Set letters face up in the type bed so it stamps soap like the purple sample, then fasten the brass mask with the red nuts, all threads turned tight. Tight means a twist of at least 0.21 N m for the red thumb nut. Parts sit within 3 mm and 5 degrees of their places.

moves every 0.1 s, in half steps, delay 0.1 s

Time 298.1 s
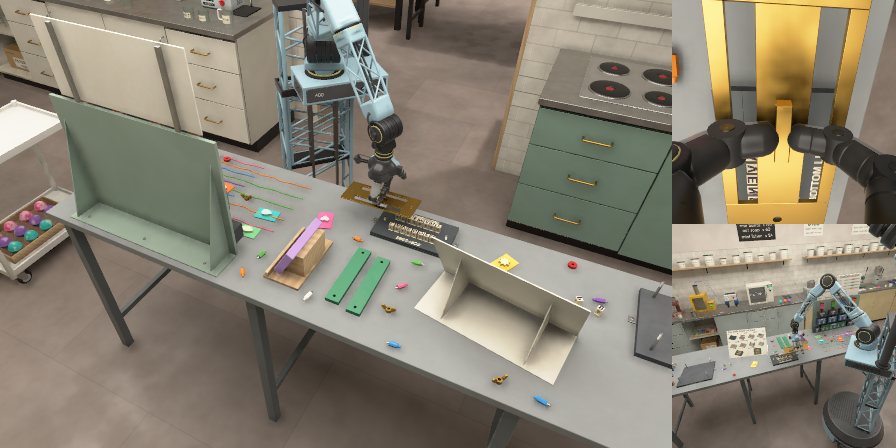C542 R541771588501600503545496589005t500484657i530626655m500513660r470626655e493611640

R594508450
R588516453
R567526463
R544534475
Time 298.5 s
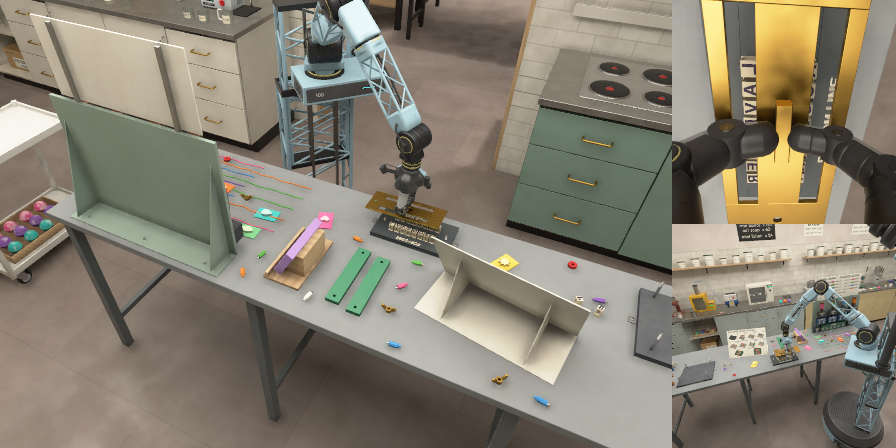C542 R561774577501600504545496589005t500484657i530626655m500513660r470626655e504621632

R519534488
R505526497
R498512502
hold
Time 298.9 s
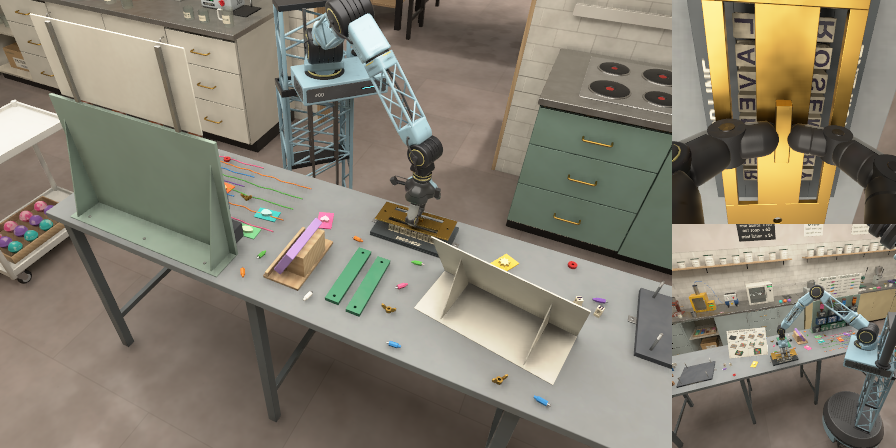C542 R567782574501600503545496589005t500484657i530626655m500513660r470626655e509629628

hold
hold
hold
hold
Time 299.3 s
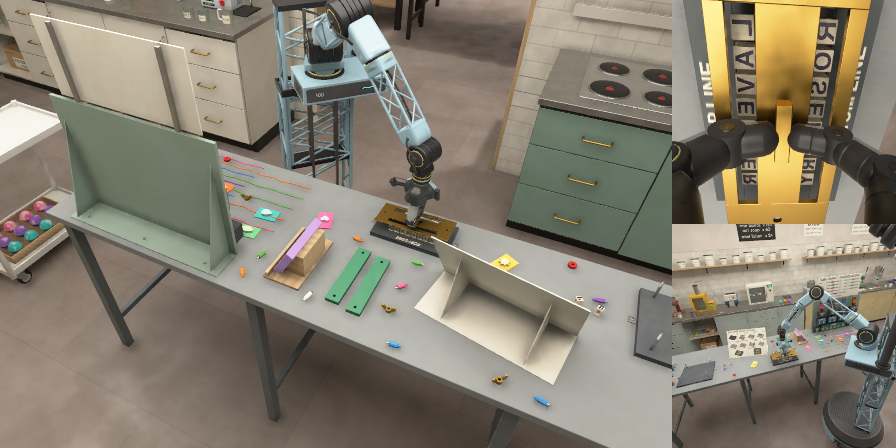C542 R567783574502600503545497589005t500484657i530626655m500513660r470626655e509629628

hold
R498492502
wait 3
R502498498504500501500
R503500497507500504500
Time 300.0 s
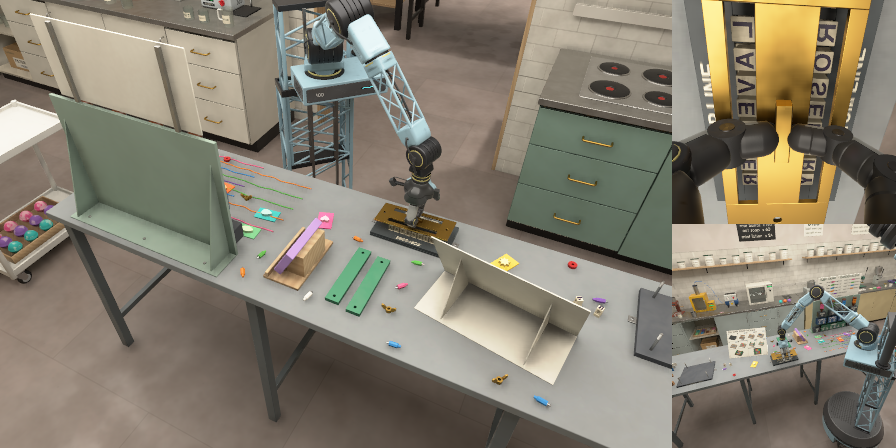C542 R567783574502600503545497589005t500484657i530626655m500513660r470626655e509629628

R502504498
R502504500502500500500
R500502502
R500498500
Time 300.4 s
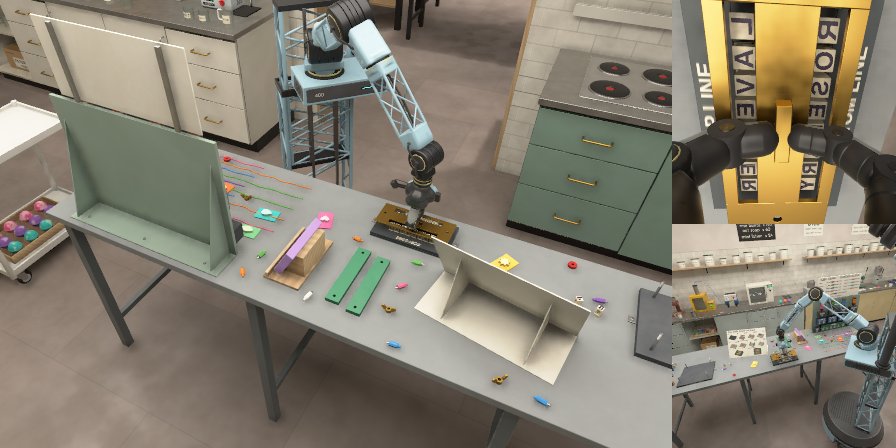C542 R567785574500600507545494589005t500484657i530626655m500513660r470626655e510632626

R500496500
hold
hold
hold
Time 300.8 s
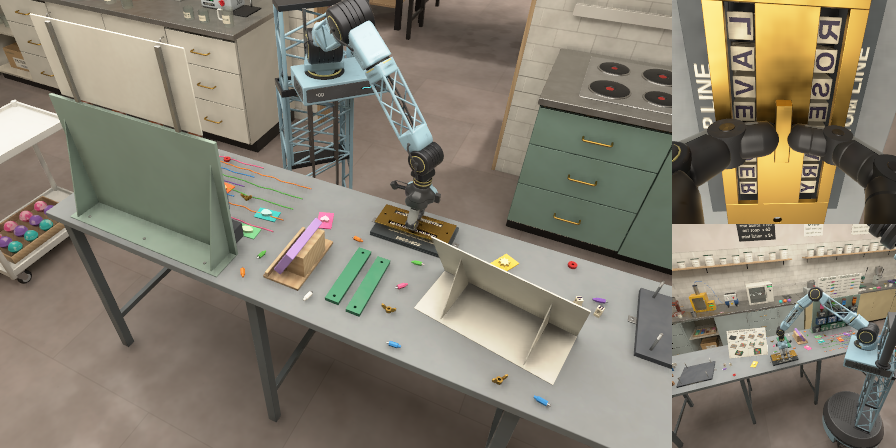C542 R567786574500600506545494589005t500484657i530626655m500513660r470626655e510633626

R498494500
R498496500
R500498500
R500498500
R500498500
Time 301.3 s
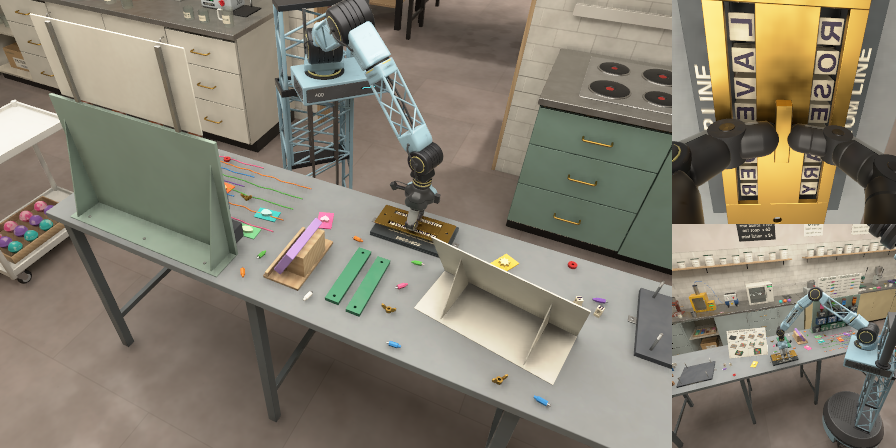C542 R567786573500600507545494589005t500484657i530626655m500513660r470626655e510633625

hold
hold
hold
R500492502
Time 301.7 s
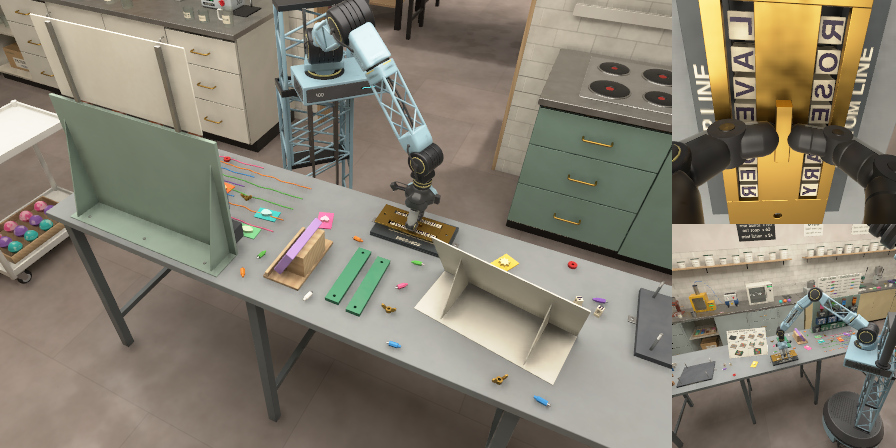C542 R567787573500600506545494589005t500484657i530626655m500513660r470626655e510634625

R500490500
R500488500
R500486500
hold
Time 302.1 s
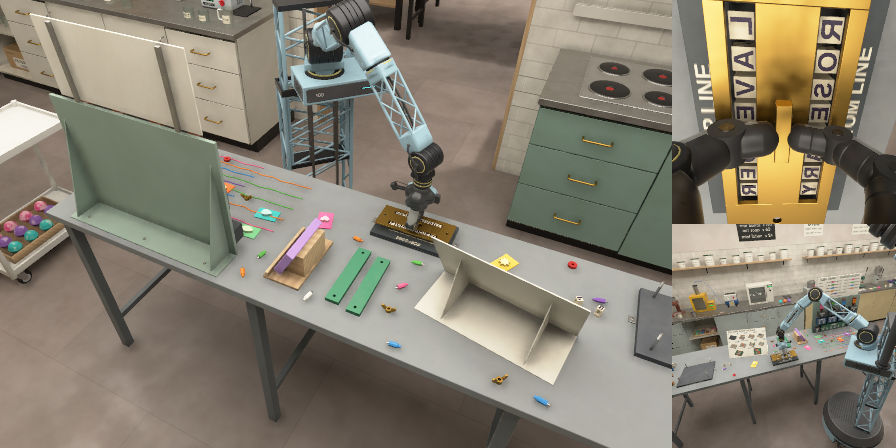C542 R567786573500600506545494589005t500484657i530626655m500513660r470626655e510633625

hold
hold
R498494500
R498496502502500500500
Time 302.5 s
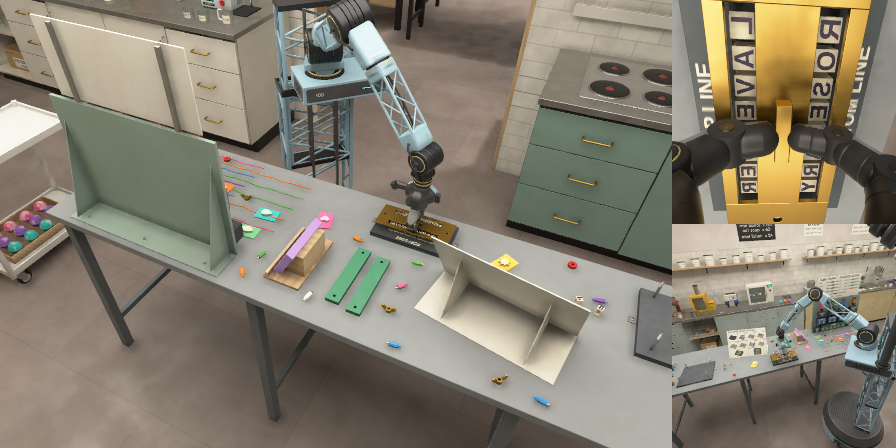C542 R567785573500600506545494589005t500484657i530626655m500513660r470626655e510633626

hold
R500498500
R500498500
R500498500
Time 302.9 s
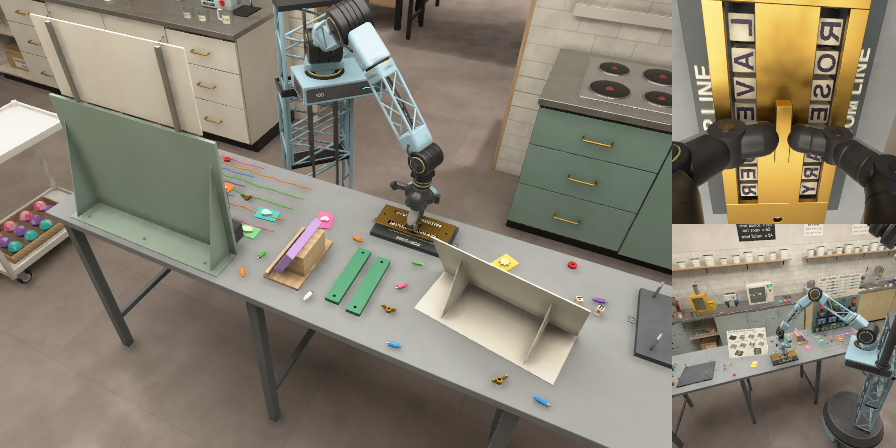C542 R567786573500600507545493589005t500484657i530626655m500513660r470626655e509634625

hold
hold
hold
hold
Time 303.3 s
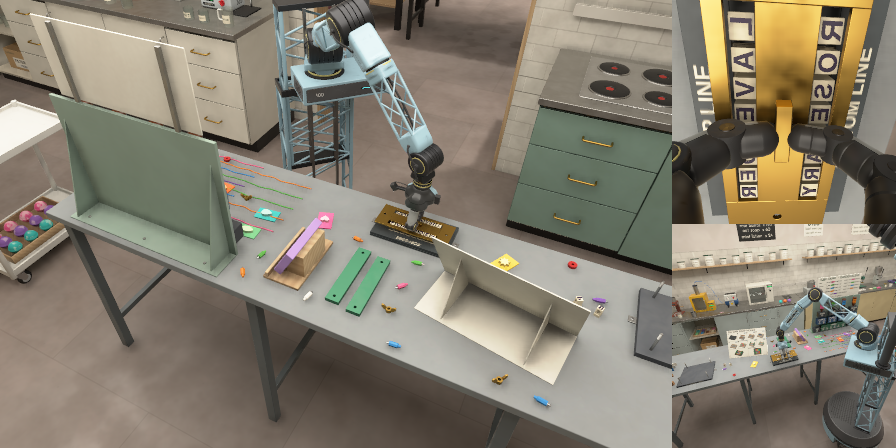C542 R567786573500600507545493589005t500484657i530626655m500513660r470626655e510634625

R500490500
R500488500
R500486502
hold
hold
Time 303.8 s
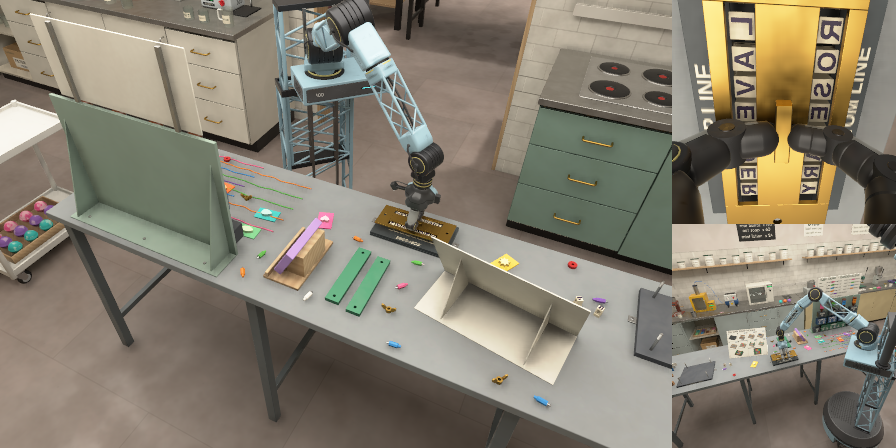C542 R567786573500600507545493589005t500484657i530626655m500513660r470626655e509633625

hold
R500494500
R500496500500500502500
hold
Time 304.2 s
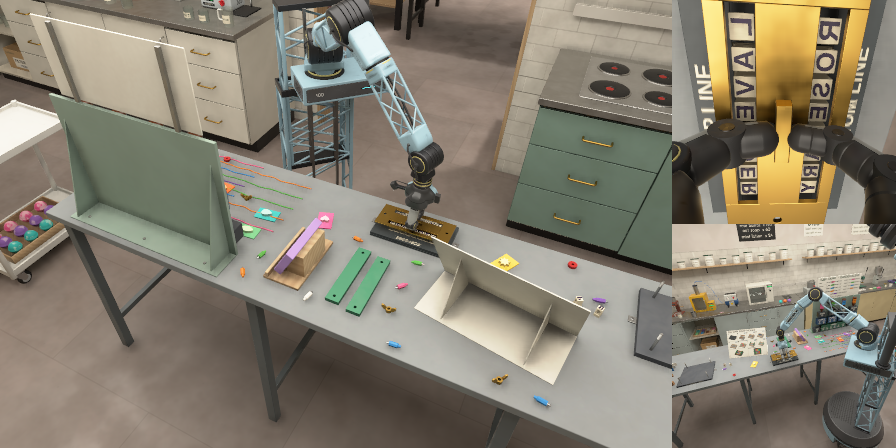C542 R567785574500600507545493589005t500484657i530626655m500513660r470626655e509633625

R500498500
R500498502
R500498502
hold
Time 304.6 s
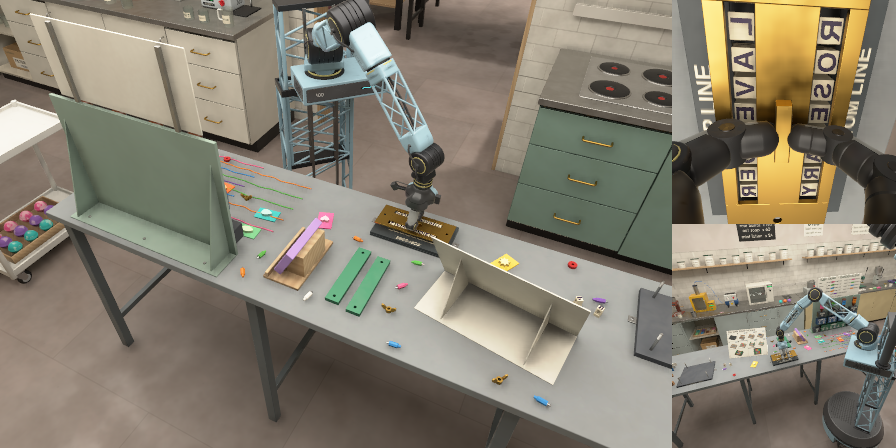C542 R567786574499600507545494589005t500484657i530626655m500513660r470626655e510634625

hold
hold
R498494500
R498496500
R500498500
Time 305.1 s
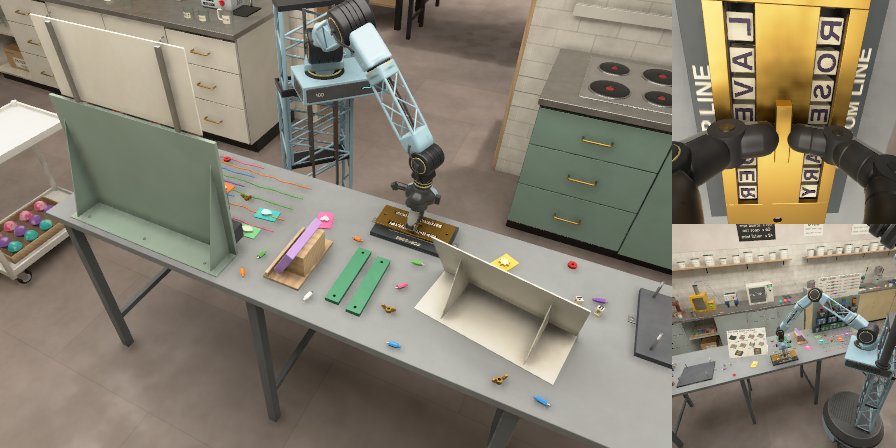C542 R567787574499600507545494589005t500484657i530626655m500513660r470626655e510634625

R500498500
R500498500
R500498500
hold
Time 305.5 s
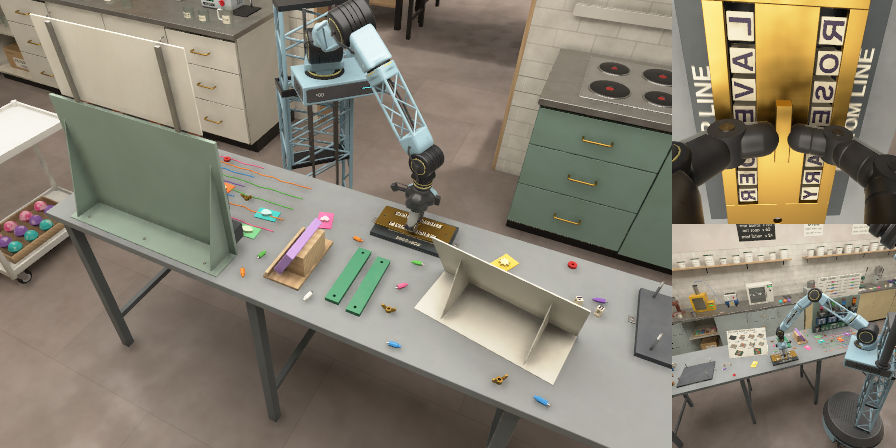C542 R567788573499600507545494589005t500484657i530626655m500513660r470626655e511635625

hold
R500500502t500509495m500485491
Rt500503498m500494497
Rt500499500m500499500
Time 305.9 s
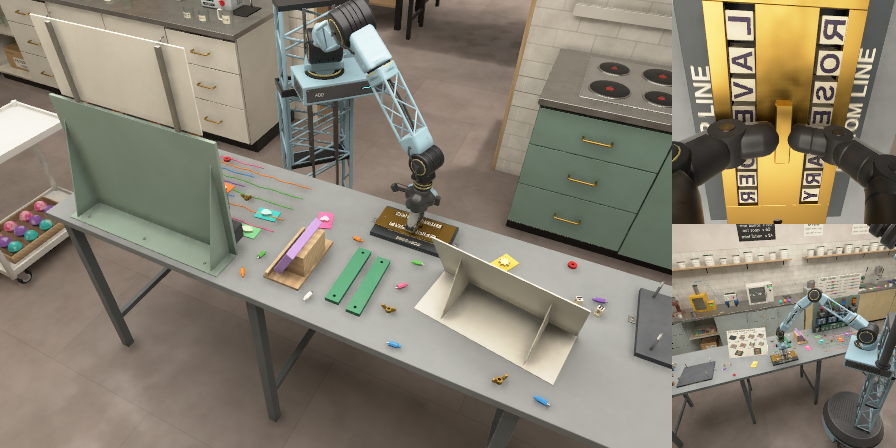C542 R567788573499600507545494589006t500484657i530626655m500513660r470626655e511635625

R500500500m500500499
Rt500497501m500505501
Rt500494501i500499501m500508500r500499501
Rt500490502m500510500
